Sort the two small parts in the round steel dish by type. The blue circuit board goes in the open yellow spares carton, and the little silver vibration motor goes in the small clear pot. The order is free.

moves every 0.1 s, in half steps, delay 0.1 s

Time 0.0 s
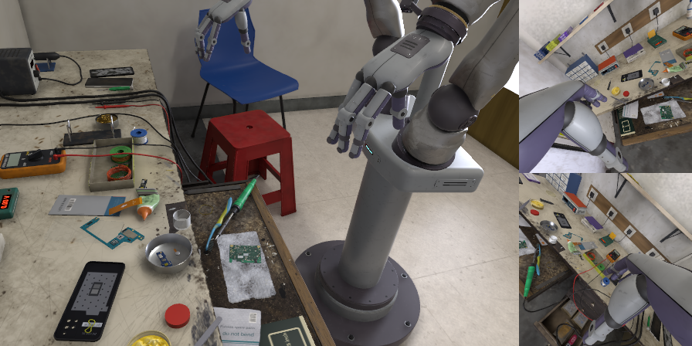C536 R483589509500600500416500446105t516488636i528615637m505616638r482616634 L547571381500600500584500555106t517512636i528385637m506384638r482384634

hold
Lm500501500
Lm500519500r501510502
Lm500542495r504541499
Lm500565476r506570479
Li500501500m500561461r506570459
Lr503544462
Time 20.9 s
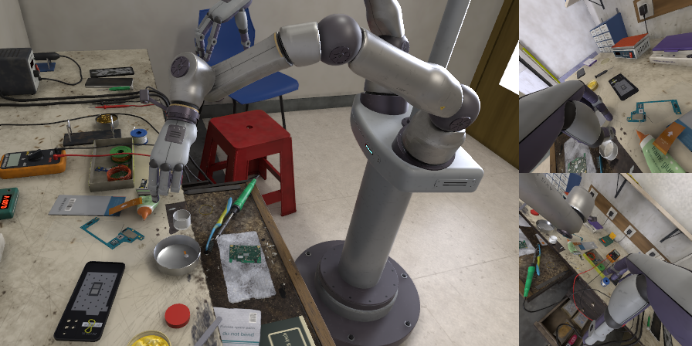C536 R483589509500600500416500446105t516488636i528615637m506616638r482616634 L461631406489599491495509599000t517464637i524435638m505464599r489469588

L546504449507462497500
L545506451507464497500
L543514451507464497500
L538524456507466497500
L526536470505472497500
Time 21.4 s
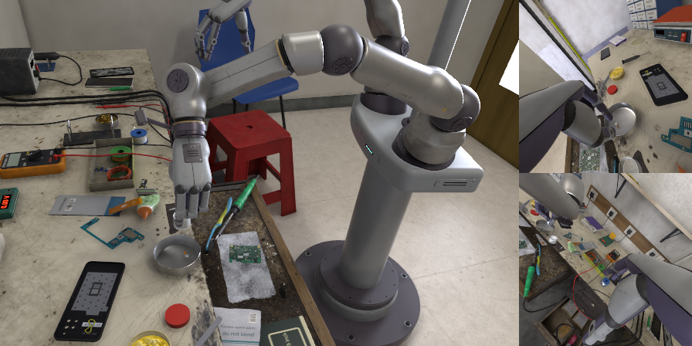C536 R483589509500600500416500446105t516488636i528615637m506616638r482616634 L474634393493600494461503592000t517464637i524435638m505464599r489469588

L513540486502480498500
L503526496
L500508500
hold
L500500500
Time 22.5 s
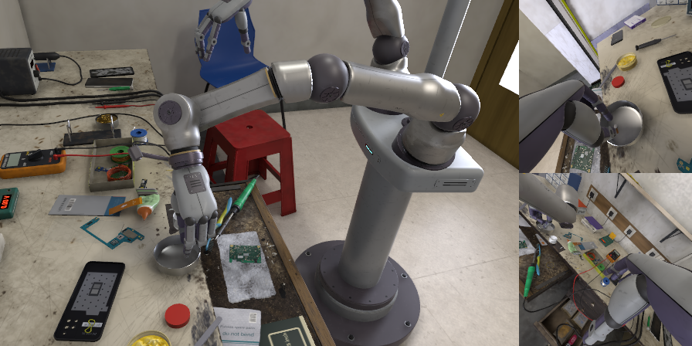C536 R483589509500600500416500446105t516488636i528615637m505616638r482616634 L475647388495600496450501587000t517464637i524435638m505464599r489469588

hold
hold
hold
L500500500
L502504500
L502506500
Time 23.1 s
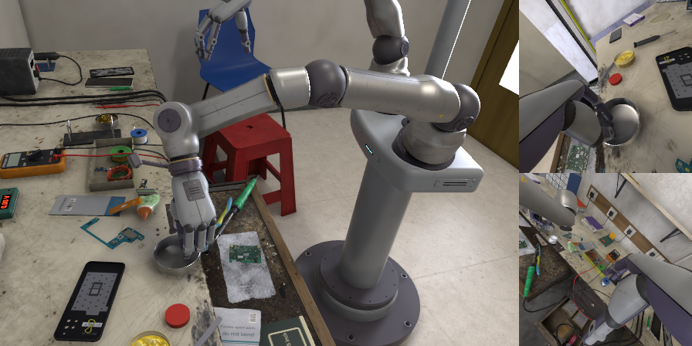C536 R483589509500600500416500446105t516488636i528615637m506616638r482616634 L475649388495600495450501587000t517464637i524435638m505464599r489469588

L500504500
L500504500
L500506500
L500508500
L500500500t499498500
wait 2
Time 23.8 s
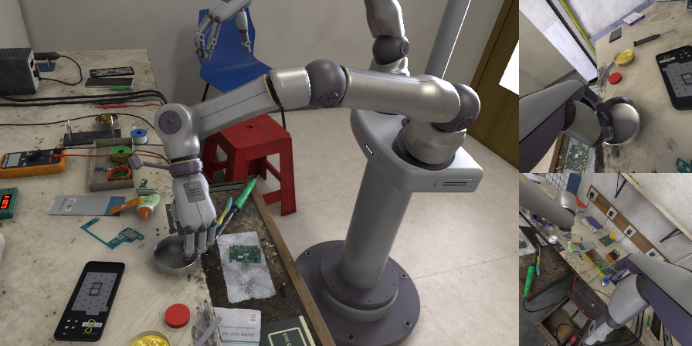C536 R483589509500600500416500446105t516488636i528615637m506616638r482616634 L475649388495600495450501587000t517463637i524435638m505464599r489469588

Lt500499500
hold
hold
L500502500
Lt499498499
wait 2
L500502500t500495500i500506500
hold
Li500506500
Lt500494499i500506499
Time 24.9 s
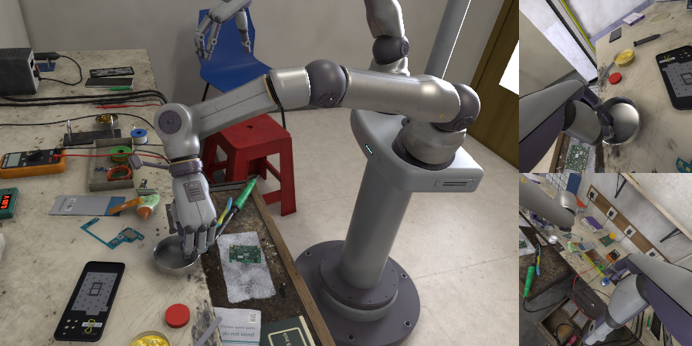C536 R483589509500600500416500446105t516488636i528615637m506616638r482616634 L475649388495600495450501587000t517461637i523441639m506463599r489469588

Lt499493499
hold
Lt499493499i500501500
Lt499495498i500502499
Lt500489496i499509496m500502496r500501497
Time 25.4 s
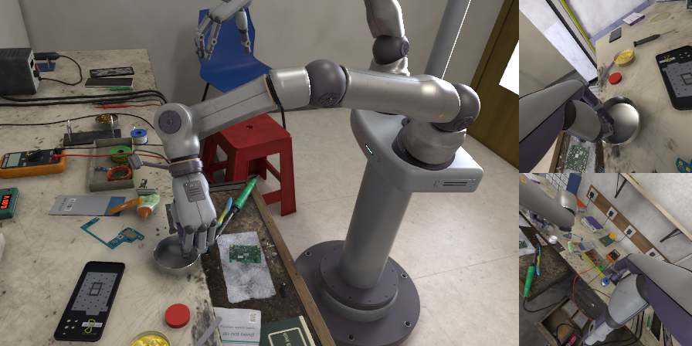C536 R483589509500600500416500446105t516488636i528615637m506616638r482616634 L475649388495600495450501587000t518458638i523445638m506463599r489469588

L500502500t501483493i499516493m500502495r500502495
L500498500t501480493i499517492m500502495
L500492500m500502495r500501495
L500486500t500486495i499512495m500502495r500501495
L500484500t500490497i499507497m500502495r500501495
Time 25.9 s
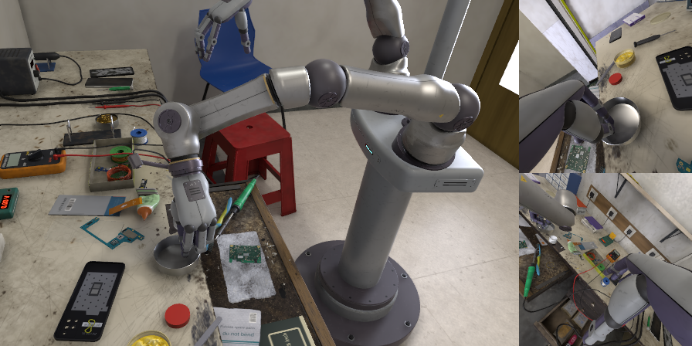C536 R483589509500600500416500446105t516488636i528615637m505616638r482616634 L475648388495600495450501587000t517459637i523445638m505463596r489471581

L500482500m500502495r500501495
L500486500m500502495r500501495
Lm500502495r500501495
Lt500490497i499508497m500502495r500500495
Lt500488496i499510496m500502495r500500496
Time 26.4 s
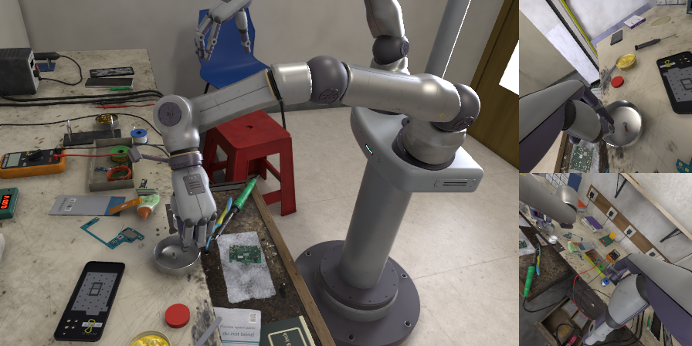C536 R483589509500600500416500446105t516488636i528615637m506616638r482616634 L475645388495600495450501587000t517457637i523446637m506464593r489473574

Lt501486495i499512495m500502495r500499497
L496500499500502502500t500488496i499510496m500501497r500500499
L487502496497508504500t500495498i500501499m500501501r500499507
L481504494497510506500t500503500i501492501m500499505r500497512
L479506494497512506500t499506500i501489501m500499506r500497513
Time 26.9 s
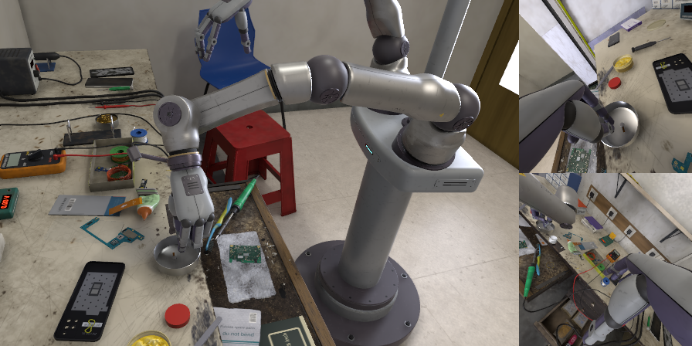C536 R483589509500600500416500446105t516488636i528615637m506616638r482616634 L473646387492600494454501589000t517457636i523444638m505465593r489471577

L483508495499508504500r500498510
L489514496500504502500m500499503r500499507
L492514499m500499502
L496508499
Lt499500500
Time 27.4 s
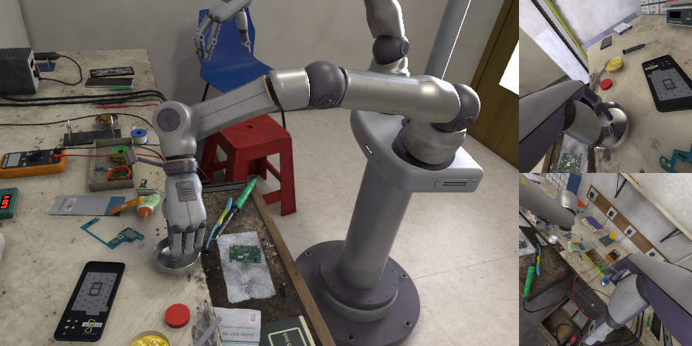C536 R483589509500600500416500446105t516488636i528615637m505616638r482616634 L470648386490599494458501591000t517462637i524435639m505464597r489469588

hold
Lm500500501
hold
L500502500
L498504500
L498506500
L500506500
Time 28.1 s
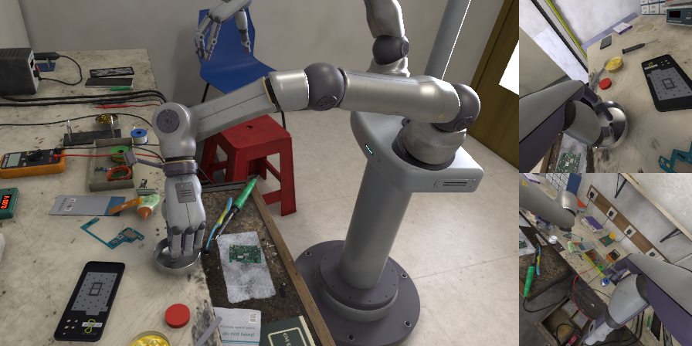C536 R483589509500600500416500446105t516488636i528615637m506616638r482616634 L469649386490599494458501591000t517462637i524435639m506464598r489469589

L500506500
L500500500
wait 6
L500502500
hold
hold
Lt499496500i499506499
hold
Lt499496500i499506500
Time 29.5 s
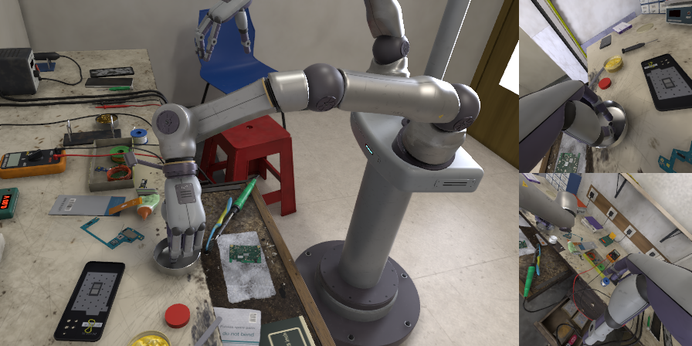C536 R483589509500600500416500446105t516488636i528615637m505616638r482616634 L469649386490599494458501591000t517461637i523439638m505464599r489469589

Lt499495500i499504500
Lt499495500i500504500
Lt499494500
Lt499496499
Lt500493498i500504499m500502496r500501496
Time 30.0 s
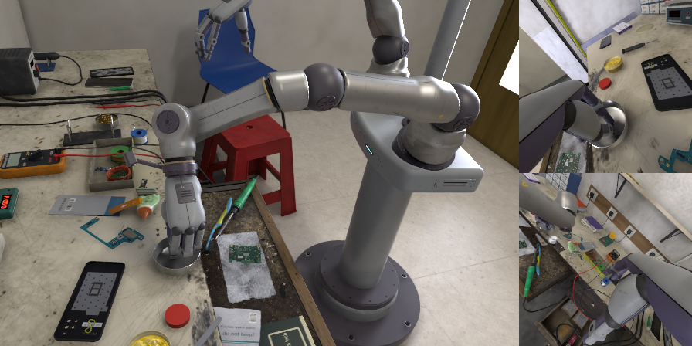C536 R483589509500600500416500446105t516488636i528615637m505616638r482616634 L469649386490599494458501591000t517459638i523444638m505463599r489469589

Lt499492497i499505498m500502495r500502495
Lt499491497i499506498m500502495
Lt500486496i499511496m500502495r500501495
L500502500t500484494i499514494m500502495r500501495
L500500500m500502495r500501495
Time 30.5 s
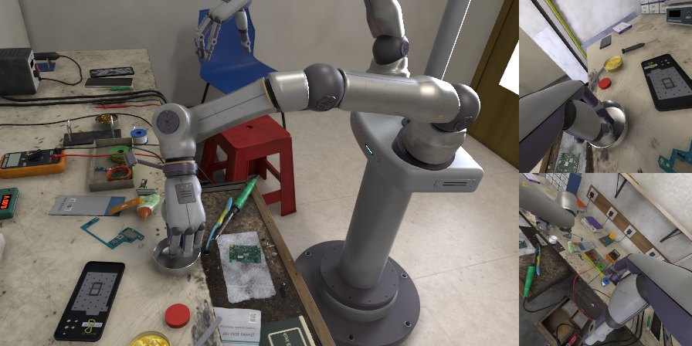C536 R483589509500600500416500446105t516488636i528615637m505616638r482616634 L469649386490599494458501591000t518458638i523445638m506463596r489471581

L500496500m500502495r500501495
L500490500t500488496i499509496m500502495r500501495
L500484500t500491498i500506498m500502495r500501495
L500480500m500502495r500500496
L500482500m500502495
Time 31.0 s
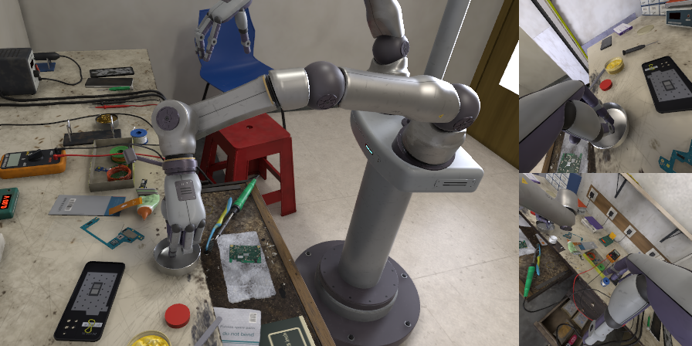C536 R483589509500600500416500446105t516488636i528615637m505616638r482616634 L469646386490599494458501591000t517457637i523445638m506464594r489473574

Lm500502495r500499499
hold
hold
L501480504m500502495
L500464512
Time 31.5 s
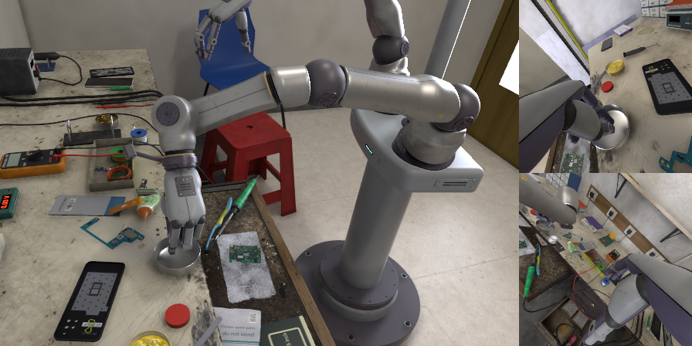C536 R483589509500600500416500446105t516488636i528615637m505616638r482616634 L470644386490599494458501591000t517457638i523445638m506465592r489472573

L499466536502500500500
L501480559504500499500m500502495
L503490572
L501498571503500496500
L500506569505500497500m500501495
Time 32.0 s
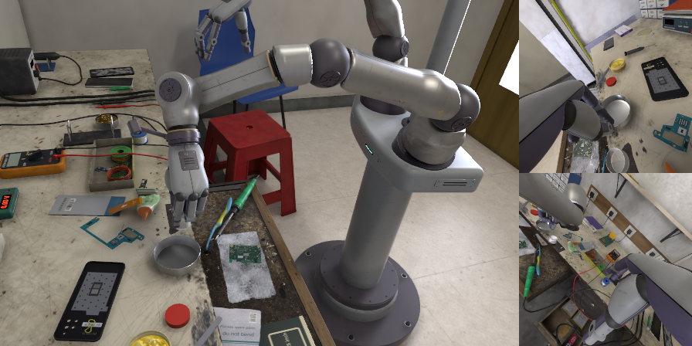C536 R483589509500600500416500446105t516488636i528615637m506616638r482616634 L470638401491600496458500591000t517457638i523445638m505466589r489472573

L501512559
L501520537
L499522514m500501495
L499516504
hold
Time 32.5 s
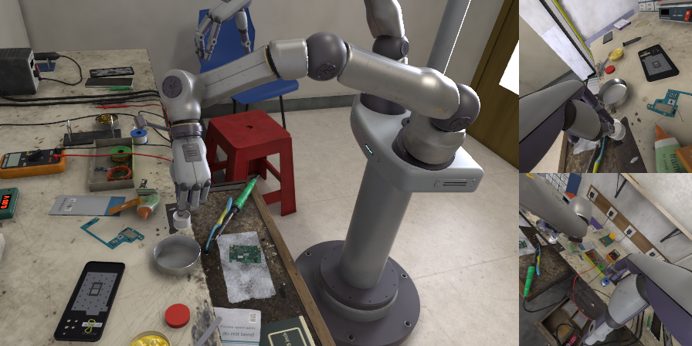C536 R483589509500600500416500446105t516488636i528615637m506616638r482616634 L470643410492600497458499591000t517457638i523445638m506467586r489472573

hold
hold
Lt500493497i500505498m500501499r500500502
Lt500497498i500500499m500499503r500499507
Lt500502499i501493500m500500508r500498510
Lt499504500i501493500m500499508r500498510
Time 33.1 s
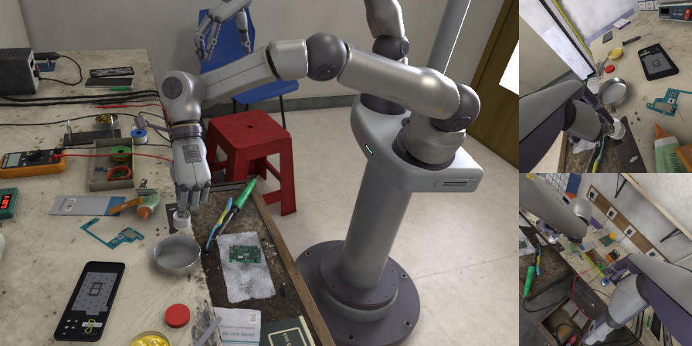C536 R483589509500600500416500446105t516488636i528615637m505616638r482616634 L470643410492600498458499591000t517457637i523443638m506467587r489471577

Li501494500m500499508r500498509
Lr500499506
hold
hold
L500498500m500499504
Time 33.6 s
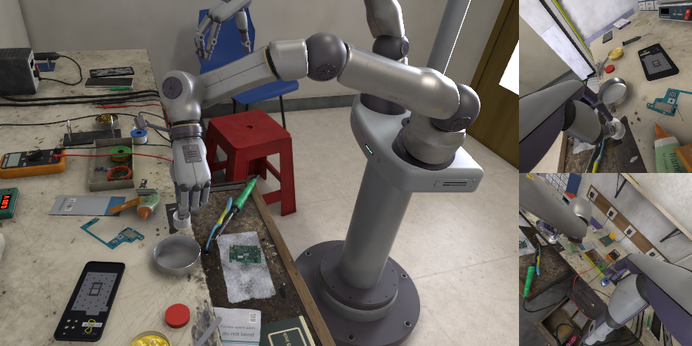C536 R483589509500600500416500446105t516488636i528615637m506616638r482616634 L470643410492600498458499591000t518460637i524437638m506467593r489469588

L500496500
L500486500
L500474498
L502458500t498506500i500495500m500498503
L508444501t498511500i501490500
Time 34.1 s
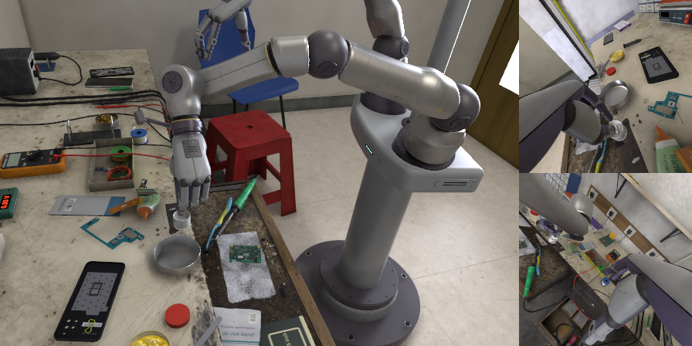C536 R483589509500600500416500446105t516488636i528615637m505616638r482616634 L470637410492600498458499591000t518461637i524436638m506467594r489469588

L513434504t498516500i501485500
L519434507t499518500i502483500m500498503
L523434508t500519500i502482500
L525434509t500515500i501486500
L525440511i501491500
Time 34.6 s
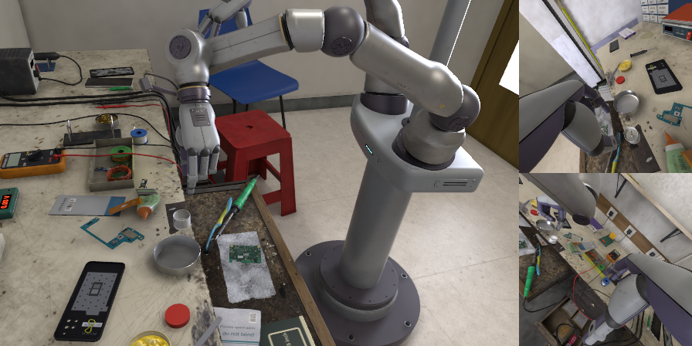C536 R483589509500600500416500446105t516488636i528615637m505616638r482616634 L475619412491600498458499591032t516486637i526412638m505464598r489469588

L523450508
L515468505
L506486503
hold
hold
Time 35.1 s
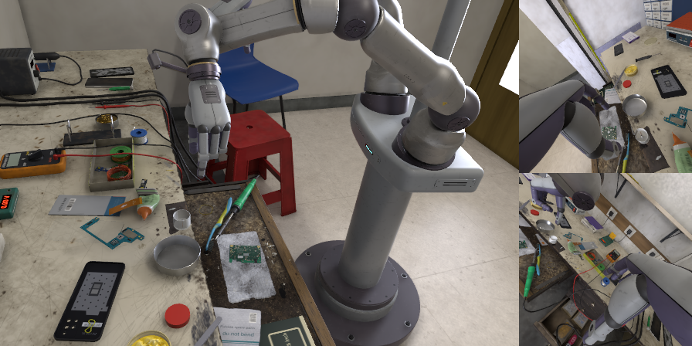C536 R483589509500600500416500446105t516488636i528615637m505616638r482616634 L478612414491600498458499591038t516490637i526408638m506464598r489469588

hold
hold
hold
hold
hold
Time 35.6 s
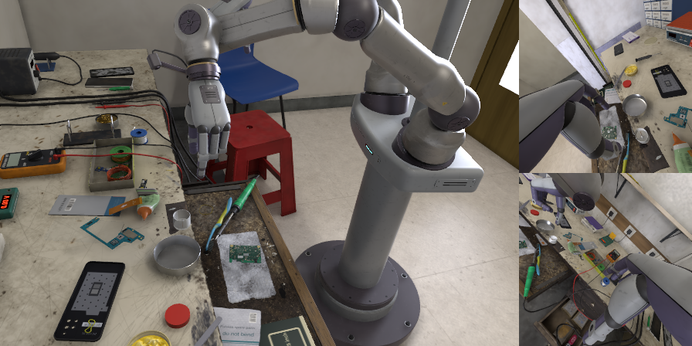C536 R483589509500600500416500446105t516488636i528615637m505616638r482616634 L478612414492600498458499591038t516490637i526408638m505464598r489469588

hold
hold
hold
hold
hold
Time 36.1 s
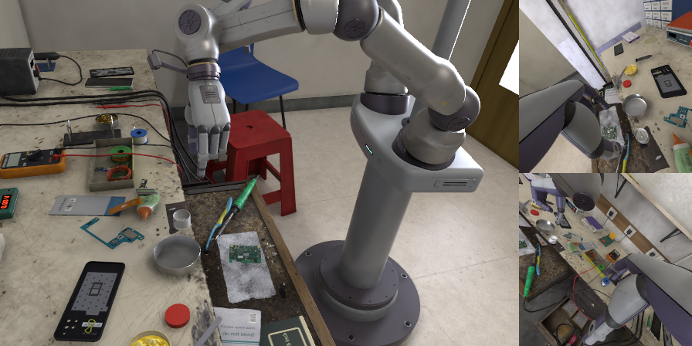C536 R483589509500600500416500446105t516488636i528615637m505616638r482616634 L478612414492600498458499591038t516490637i526408638m506464598r489469588

done
